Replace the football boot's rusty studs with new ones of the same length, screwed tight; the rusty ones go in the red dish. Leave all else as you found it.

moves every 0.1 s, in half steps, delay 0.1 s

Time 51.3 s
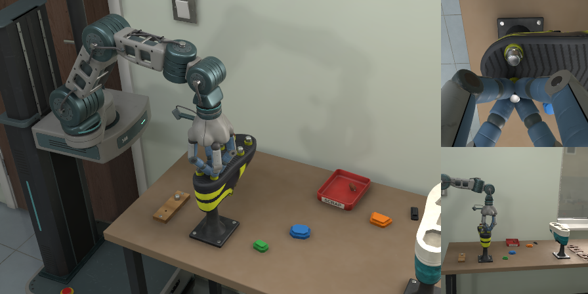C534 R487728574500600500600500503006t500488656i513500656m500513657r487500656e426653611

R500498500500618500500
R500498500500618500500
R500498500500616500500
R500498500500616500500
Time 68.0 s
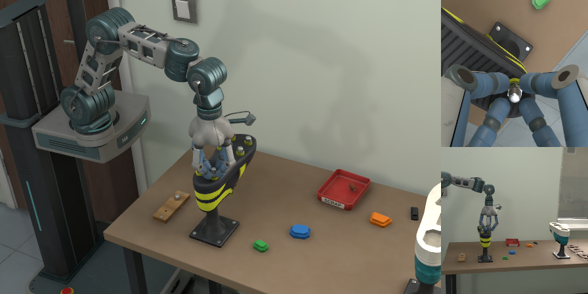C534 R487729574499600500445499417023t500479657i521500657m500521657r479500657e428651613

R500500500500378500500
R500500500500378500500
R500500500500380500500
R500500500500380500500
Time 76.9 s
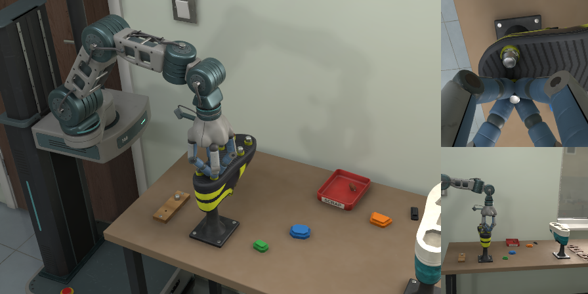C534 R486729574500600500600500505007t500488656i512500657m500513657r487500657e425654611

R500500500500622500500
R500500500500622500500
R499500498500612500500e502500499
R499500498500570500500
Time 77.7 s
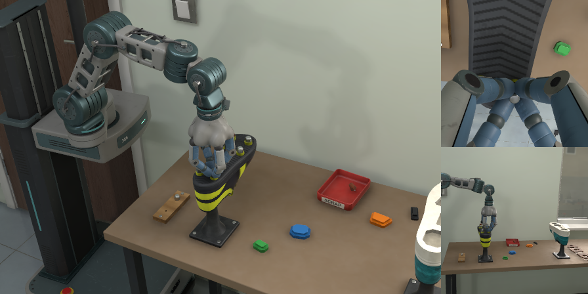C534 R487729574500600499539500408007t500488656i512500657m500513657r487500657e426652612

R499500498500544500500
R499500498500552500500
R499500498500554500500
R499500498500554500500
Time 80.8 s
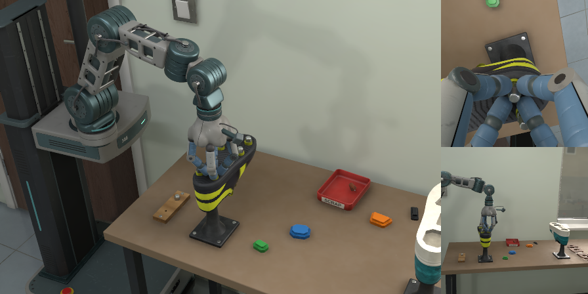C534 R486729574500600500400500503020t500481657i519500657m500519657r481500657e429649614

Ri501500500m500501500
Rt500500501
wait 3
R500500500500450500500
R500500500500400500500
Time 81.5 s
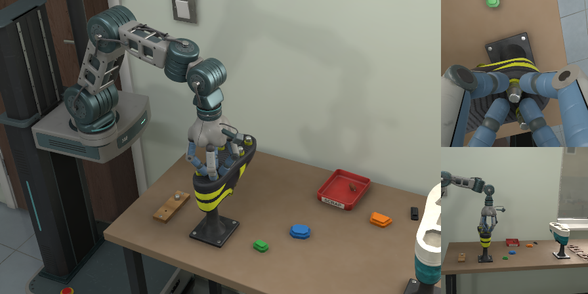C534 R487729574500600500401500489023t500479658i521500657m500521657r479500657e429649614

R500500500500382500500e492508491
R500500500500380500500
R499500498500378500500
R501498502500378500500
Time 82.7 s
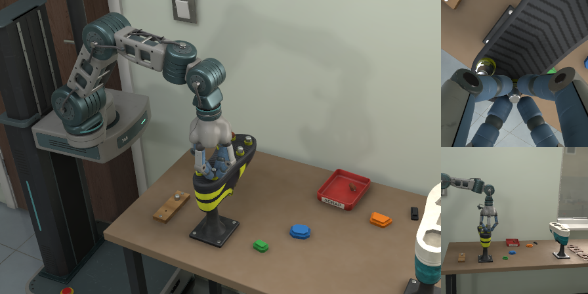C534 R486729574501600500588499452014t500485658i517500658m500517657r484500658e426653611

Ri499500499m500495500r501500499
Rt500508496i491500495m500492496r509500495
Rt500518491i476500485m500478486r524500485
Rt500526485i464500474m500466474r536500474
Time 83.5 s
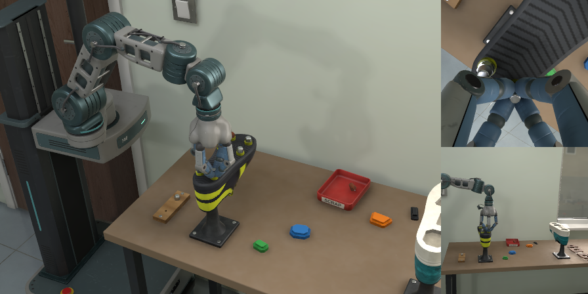C534 R486729574500600500575500434007t500488656i513500656m500514657r487500657e426652612

R502500499500580500500m500465472
R502502499500560500500e500504497
R502502499500540500500
R502502499500532500500
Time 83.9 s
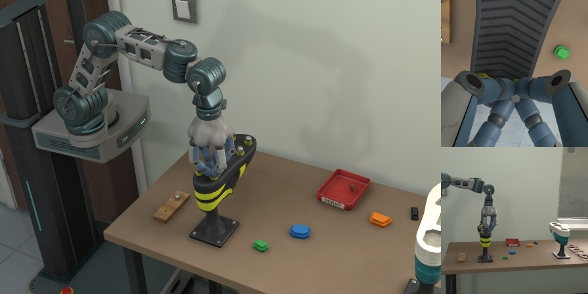C534 R486729574500600500543500410006t500489656i513500656m500514656r488500656e426652612

R502500499500498500500
hold
hold
hold
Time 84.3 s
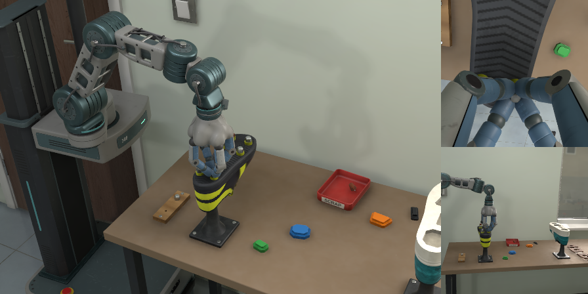C534 R486729574500600500541500409007t500488656i513500657m500514657r487500657e426652612

Ri464501473m500464472r536501472
Rt500522486i469501478m500469477r531501477
Rt500509495i486500492m500486492r514500492
Rt500499500i501500500m500501500r499500500
Rt500497500i503500500m500503500r497500500
Rt500496500i504500500m500504500r496500500
R500502500t500494500i506500500m500506500r494500500
Rt500493500i506500500r493500500
Rt500495501i504500501m500503501r496500501
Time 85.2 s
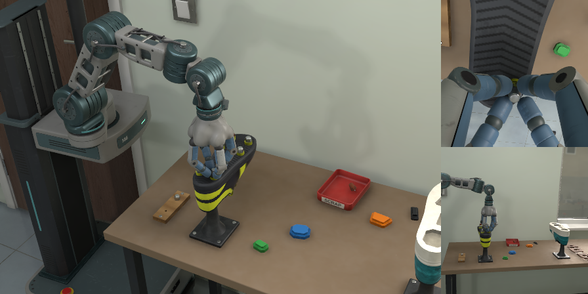C534 R487729574500600500541500409018t500482657i519500657m500519657r482500657e426652612

R500498500t500498501
R500480500
R500458503500502500500
R504454526500524500500
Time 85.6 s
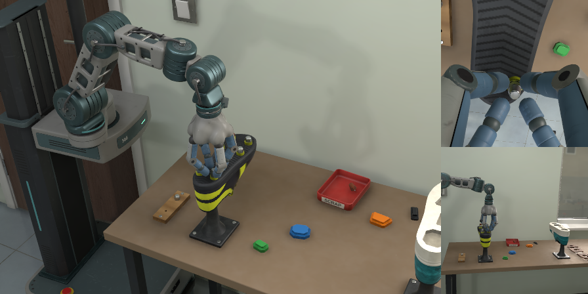C534 R486725574500600500540500409023t500479658i522500658m500521658r479500658e426651613

R506466553500552500500
R509480574500574500500
R510488584500584500500
R511494589501588502500
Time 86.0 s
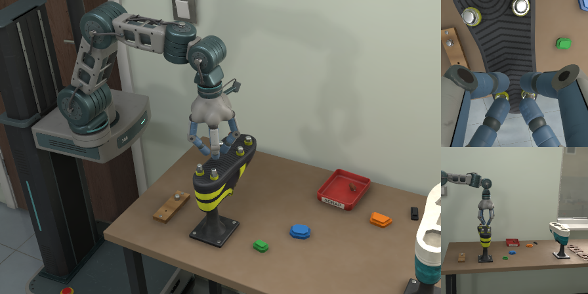C534 R488719588500600499492499400023t500479658i522500658m500521658r479500658e423647620

R511496589501590502500
R511496589500590500500e491490529
R509494587500590500500
R508496580502584499500
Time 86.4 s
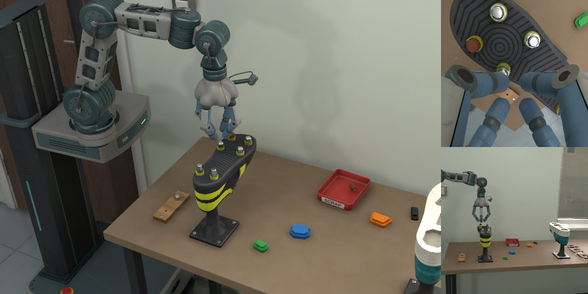C534 R490718607500600499432499426023t500479658i522500658m500521658r479500658e422644627

R510496573502576499500
R506498559501560502500
R504498541501544502500
R503498521500524500500
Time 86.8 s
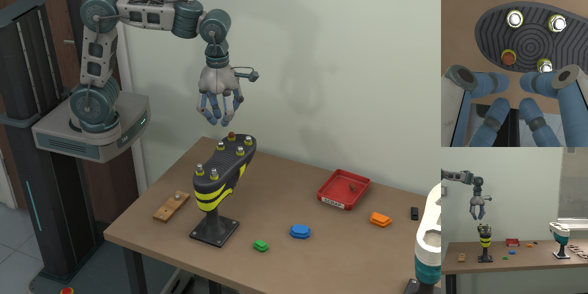C534 R492718620500600499407499464023t500479658i522500658m500521658r479500658e421643632

R501498507502508499500
hold
hold
R518512490500502500500
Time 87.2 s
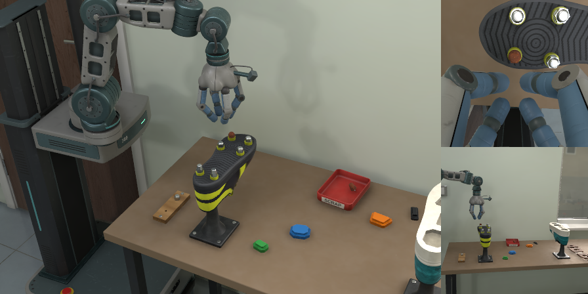C534 R492718621500600500406500467023t500479658i522500658m500521658r479500658e421643632

R534524481
R532540482
R518548490500502500500
R506546498
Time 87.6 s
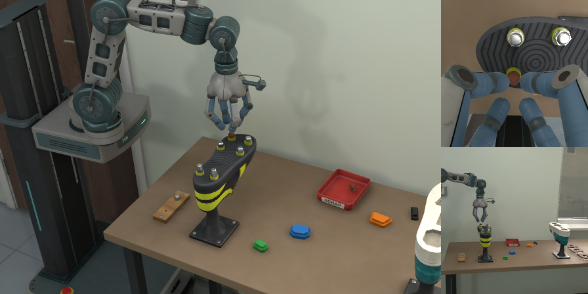C534 R498725618500600500405500469023t500479658i522500658m500521658r479500658e428645630

R503538500
R502524499
R500510500
R500502500
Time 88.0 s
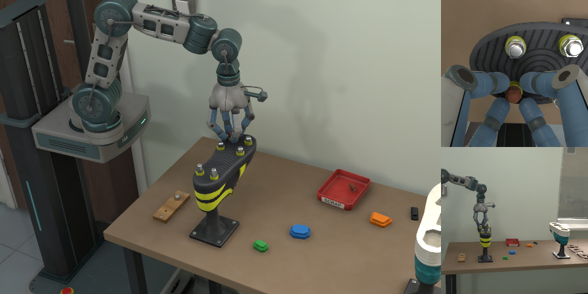C534 R498731618500600500405500469023t500479658i522500658m500521658r479500658e430645630

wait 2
Rt500506500i495500500m500495500r506500500
hold
R500500503t500506500i494500500m500494500r506500500
Rt500501500i494500500m500494500r501500500
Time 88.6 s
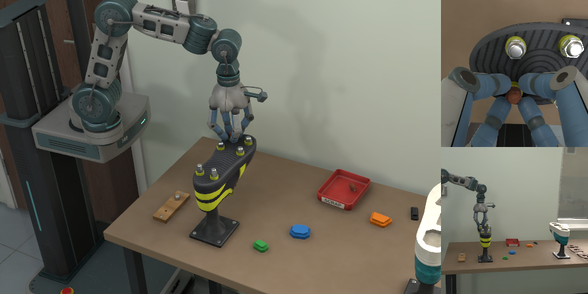C534 R498731618500600500405500469016t500483658i518500658m500518658r482500658e430645630

Rt500502499i499500499m500498499r503500499
Rt500507496i491500495m500491495r510500495
Ri492500495m500492495r511500495
hold
R500500500500472500500m500492496
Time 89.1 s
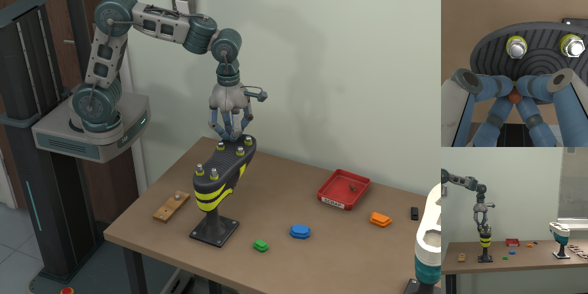C534 R498731618500600500405500469013t500484657i516500657m500516657r484500658e430645630

R500500500500424500500t500507497i491500495m500491495r510500495
R500500500500392500500i489500495m500490495r512500494
R499500498500382500500t500507497i487500494m500489495r513500494
R499500498500380500500t500508496i487500493m500487493r514500493e496508493
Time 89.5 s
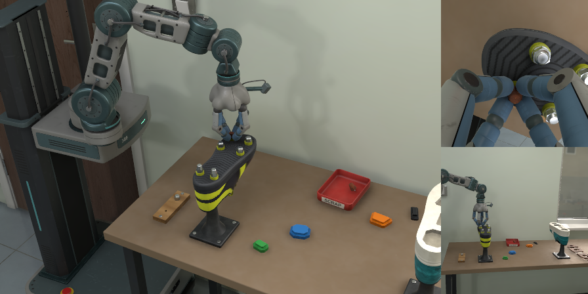C534 R498731618500600500446500416012t500485657i516500657m500516657r485500658e430646630

R500500500500378500500t500509496i486500493m500486493
R500500500500378500500t500510495i485500492m500485492r516500492
R500500500500378500500i484500491m500484491r517500491
R500500500500378500500t500511495i483500491m500482491r518500490
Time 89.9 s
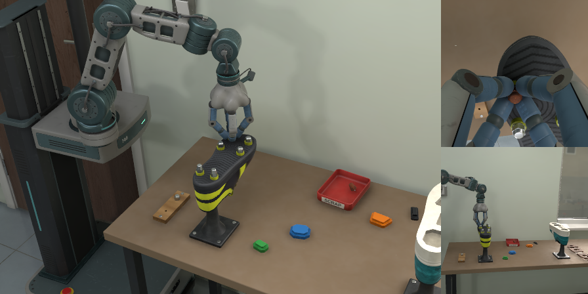C534 R498731618500600500522500402011t500486657i515500657m500515657r485500658e429647629

R502500499500378500500t500512494i482500490m500481490r519500489
R500500500500380500500i480500489m500480489r520500488
R500500500500380500500t500513493i479500488m500479488r521500487
R500500500500378500500t500514493i478500487m500478487r522500487
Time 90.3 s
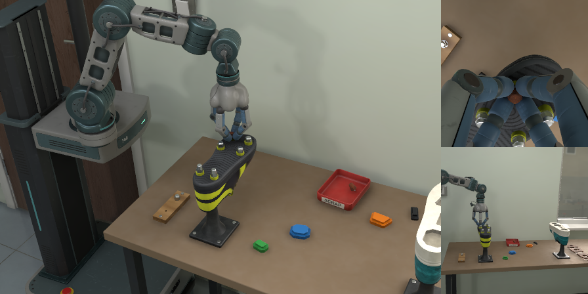C534 R498731618500600500594500467011t500486657i515500657m500515657r485500657e429647629

R500500500500378500500t500514492i477500486m500477486r523500486e498508494
R500500500500380500500t500515491i476500485m500476485r524500485
R500500500500380500500t500516491m500475484r525500484
R500500500500380500500i474500483m500474483r526500483
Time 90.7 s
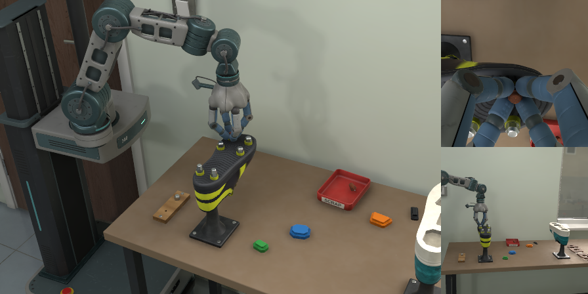C534 R498731618500600500590499543010t500486657i515500657m500515657r485500657e428648628

R500500500500378500500t500517491i473500483m500473483r527500483
R500500500500378500500t500517490i472500482m500472482r528500482
R500500500500380500500t500518490i471500481m500471481r529500481
R498500501499380498500t500519489i470500480m500470480r530500480
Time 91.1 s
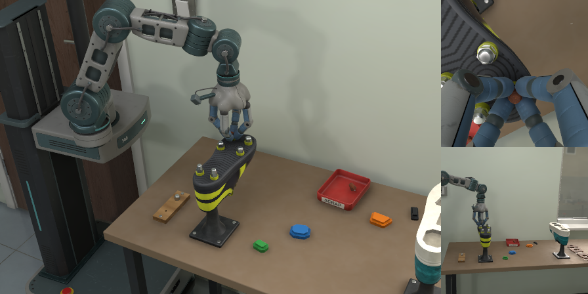C534 R498731618500600501522499597010t500486657i515500657m500515657r485500657e429648627

R498500501499378498500i470500479m500469479r531500479
R500500500500378500500t500520488i469500478m500468478r532500477e500506497
R500500500498380501500t500521487i468500477m500467477r533500476
R498500501500406500500t500511494i483500490m500482490r518500490
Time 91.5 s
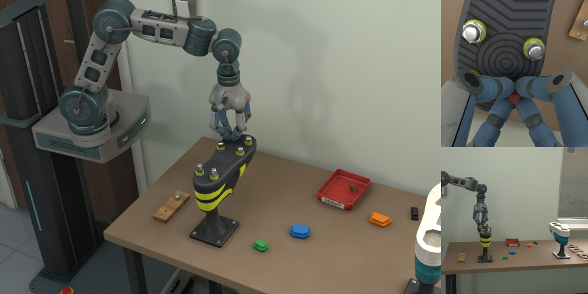C534 R498731618500600500430500571010t500486657i515500657m500515657r485500657e429649627

R498500501500454500500t500499500i501500500m500501500r500500501
Rt500498500i502500500m500502500r498500500
Rt500496500i504500500m500504500r496500500
R500502500500500500500t500494500i506500500m500506500r493500499
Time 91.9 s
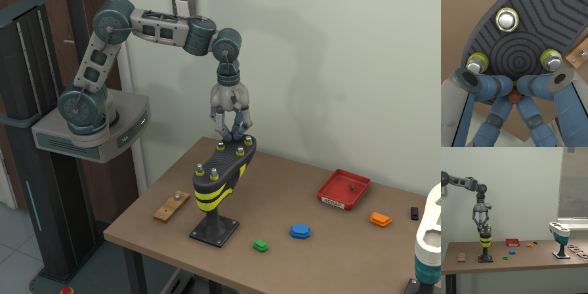C534 R498731618500600500417500555015t500483657i518500657m500517657r483500658e429649627

R500500500t500493500i507500500m500507500r493500499
Ri504500500m500504500
Rt500498500m500502500r498500500
hold
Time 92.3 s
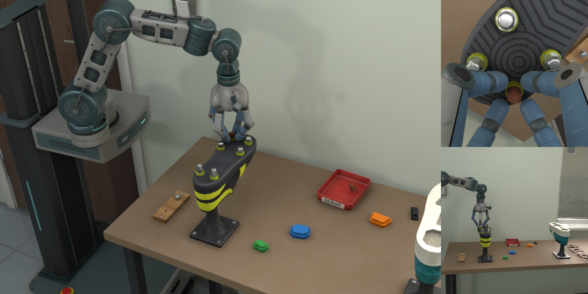C534 R498731618500600500416500555027t500477657i523500657m500523657r476500657e429649627

hold
R500500500500550500500
R500500500500600500500
R500500500500620500500e499502498
R500500500500620500500
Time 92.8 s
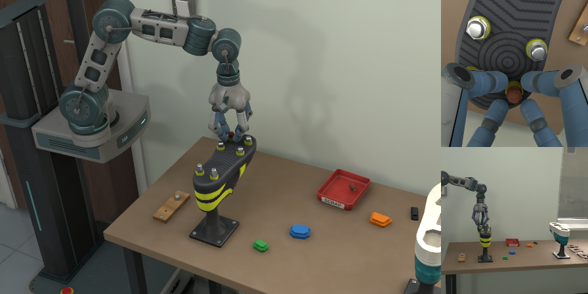C534 R498731618500600500450500587027t500477657i523500657m500523657r477500657e429649627

R499500498500620500500
R500500500500620500500
R500502500500622500500
R500500500500622500500
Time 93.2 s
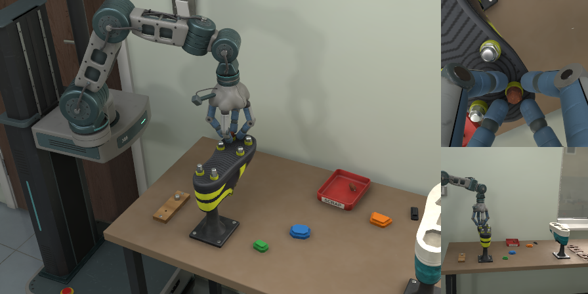C534 R498731618500600500547500588027t500477657i523500657m500523657r477500657e428648628

R500500500500620500500
R500500500500620500500
R500500500500620500500e500502500
R500500500502620499500
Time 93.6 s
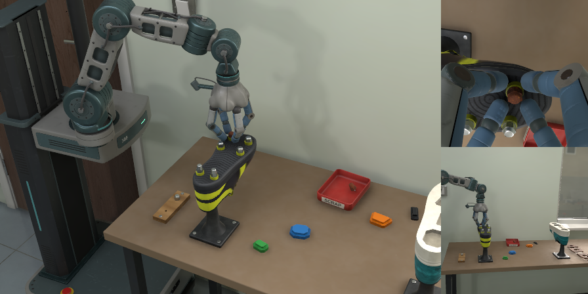C534 R498731618500600500596500529027t500477657i523500657m500523657r477500657e429647628

R500500500502620499500
R500500500500622500500
R500500500501622502500
R500500500500620500500
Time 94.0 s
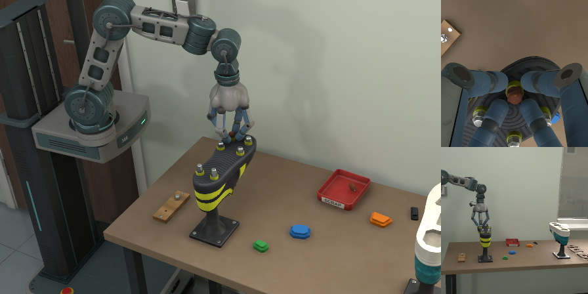C534 R498731618500600499582499443027t500477657i523500657m500523657r477500657e429647629

R500500500500620500500
R500500500500620500500e499502498
R500500500500620500500
R499500498500622500500
